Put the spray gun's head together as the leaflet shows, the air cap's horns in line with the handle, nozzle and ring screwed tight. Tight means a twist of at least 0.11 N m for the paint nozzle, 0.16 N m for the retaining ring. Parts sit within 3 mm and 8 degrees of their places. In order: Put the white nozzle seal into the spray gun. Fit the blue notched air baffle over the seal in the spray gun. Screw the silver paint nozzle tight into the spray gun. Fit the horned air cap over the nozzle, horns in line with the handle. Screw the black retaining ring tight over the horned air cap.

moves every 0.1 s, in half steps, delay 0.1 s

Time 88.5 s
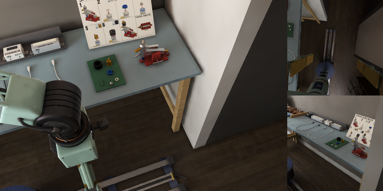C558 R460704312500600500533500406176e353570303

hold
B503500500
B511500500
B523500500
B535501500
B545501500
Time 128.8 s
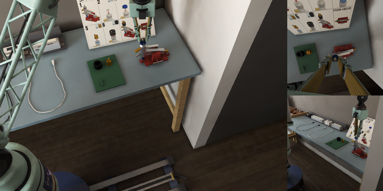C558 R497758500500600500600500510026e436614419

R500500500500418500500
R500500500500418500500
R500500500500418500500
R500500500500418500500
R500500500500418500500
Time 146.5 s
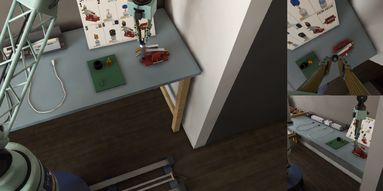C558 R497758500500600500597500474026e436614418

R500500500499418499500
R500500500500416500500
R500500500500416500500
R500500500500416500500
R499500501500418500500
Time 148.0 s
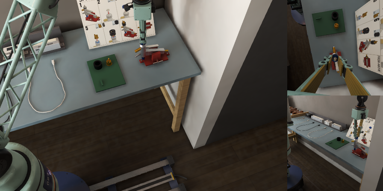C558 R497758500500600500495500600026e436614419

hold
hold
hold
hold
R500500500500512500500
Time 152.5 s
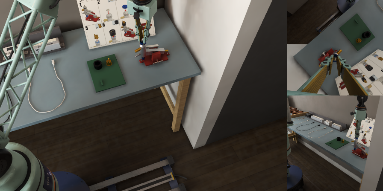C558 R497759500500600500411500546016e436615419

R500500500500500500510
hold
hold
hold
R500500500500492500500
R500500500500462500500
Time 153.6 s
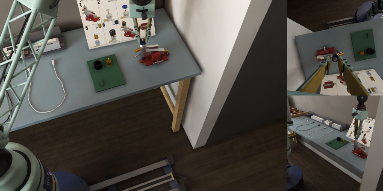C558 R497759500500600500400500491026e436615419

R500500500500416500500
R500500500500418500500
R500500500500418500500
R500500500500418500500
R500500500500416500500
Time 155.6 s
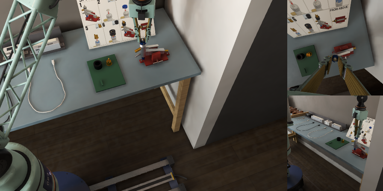C558 R497759500500600500600500503026e436614419

R500500500500418500500
R500500500500416500500
R500500500500416500500
R499500501500416500500
R500500500500418500500
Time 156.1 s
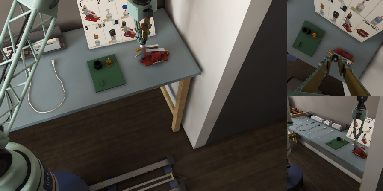C558 R497759500500600500570500572026e436614419

R500500500500418500500
R500500500500418500500
R501500499500424500500
R500500500500454500500
R500500500
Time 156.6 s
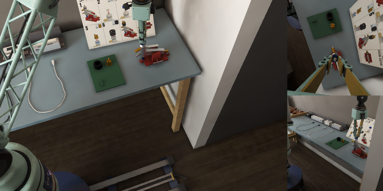C558 R497759500500600500502500600026e436614419

hold
hold
R500500500500500500483
hold
hold
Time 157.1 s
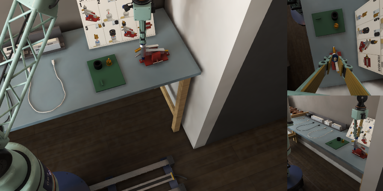C558 R497759500500600500495500600026e436614419

hold
hold
hold
R501500501500504500500
R501500501500518500500
R501502501500536500500
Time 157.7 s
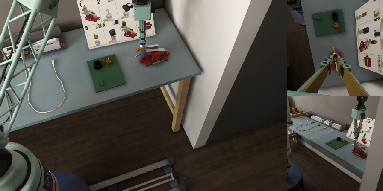C558 R497759500500600500496500600016e436614419

R499502501500558500500
R500502503500576500500
R500502503500582500500
R501502501500584500500
R501502501501584499500
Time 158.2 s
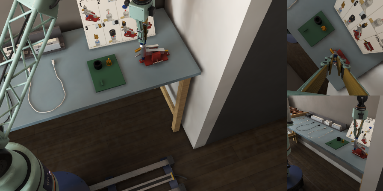C558 R497759500500600499548501588016e436615419

R500502503501584499500
R500502503500582500500
R500502503500582500500
R500502503500584500500
R500500503501584499500
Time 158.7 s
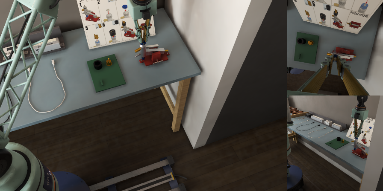C558 R497759500500600499595500531016e436615419

R501500501501584499500
R501500501501584499500
R501500501500582500500
R500500503500582500500
R501500501500584500500
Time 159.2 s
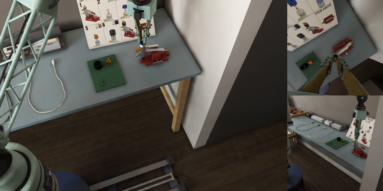C558 R497759500500600499590500457016e436615419

R501500501501584499500
R501500501501584499500
R501500501501584499500
R501500501500584500500
R501500501500582500500
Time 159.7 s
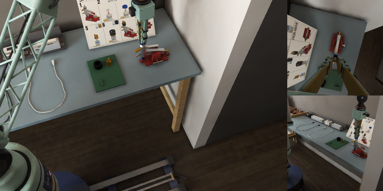C558 R497759500500600500535500406016e436614419

R501500501500582500500
R501500501501584499500
R501500501501584499500
R501500501500582500500
R501500501500580500500
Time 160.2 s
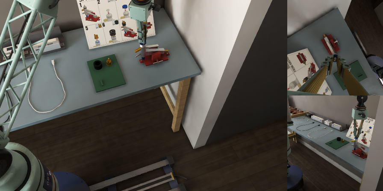C558 R497759500500600500461500408016e436614419

R501500501500554500500
R501500501501524499500
hold
hold
R501500501500516500500
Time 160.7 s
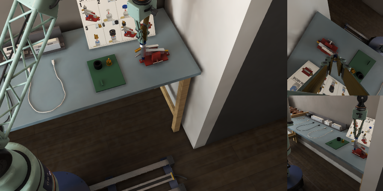C558 R497759500500600500430500428016e436615419

R501500501500526500500
R501500501501522499500
hold
hold
R501500501500504500510
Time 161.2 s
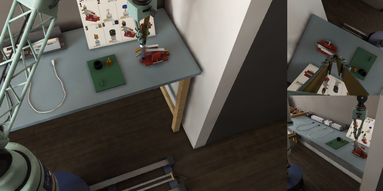C558 R497759500500600500422500437017e436614419

R501500501500504500509
hold
hold
hold
hold
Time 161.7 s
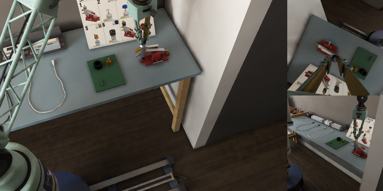C558 R497759500500600500421500439026e436615419

hold
R500488500500500500519
R497474500500498500500
R486456498500492500500
R469450495500486500500
R437466491500474500500
R413494487499460501500
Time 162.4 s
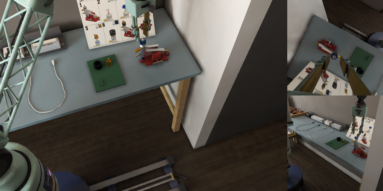C558 R494751500500600500425500434045e433610416

R400528486499450501500
R400548486499448501500
R405564485499448501500
R412574486499448501500
R416578487499450501500
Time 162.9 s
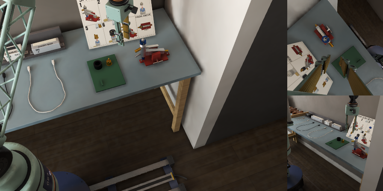C558 R470759496501600500459501409045e420603416

R420576489500452503500
R430570490500458503500
R443562491500466503500
R462556494500478503500
R481552496500488503500
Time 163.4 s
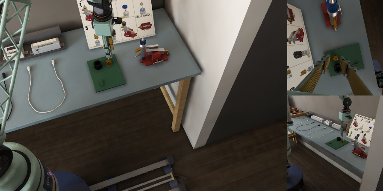C558 R450778494501600500498500400045e414606423

R493540499
R497526500
hold
R500504500
R500500500500500500500
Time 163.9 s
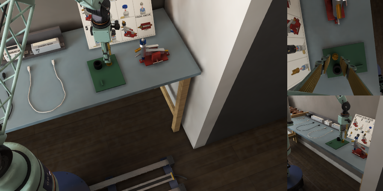C558 R448787493500600500504500400045e415610427

hold
hold
hold
hold
R500508500
R500516500
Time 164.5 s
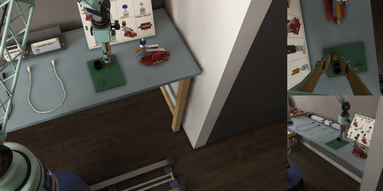C558 R448787493500600500504500400045e415610427

R500528500
R500536500
R500534500
R500524500
R500514500
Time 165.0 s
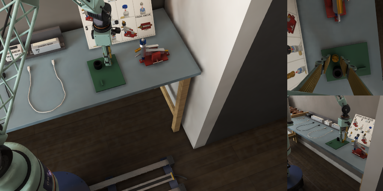C558 R448794493500600500504500400045e417614431

R500512500
hold
hold
hold
R500500500500500500477
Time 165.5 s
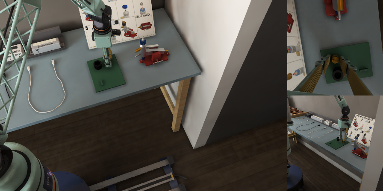C558 R448797493500600500504500400045e418616432

hold
hold
hold
hold
hold
hold
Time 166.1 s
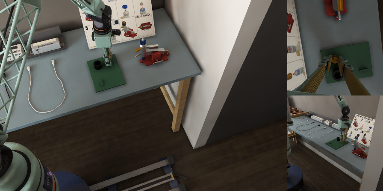C558 R448797493500600500504500400028e418616432

hold
R500500500500500500494
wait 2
R500488500500500500490
R500474500
R500450500500498500500
R507434501500492500500
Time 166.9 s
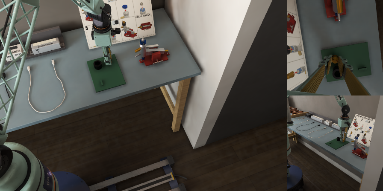C558 R448793493500600500504500400027e417614430

R521420503499474501500
R538418506499454501500
R553426508497436500500
R561434508497426500500
R564440510500424500500
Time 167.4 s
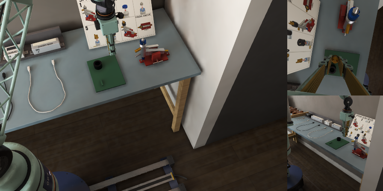C558 R456773494500600500541500409027e416605421

R565440509500422500500
R565440509501422499500
R564440510500424497500
R564442508500424497500
R564444510499424499500
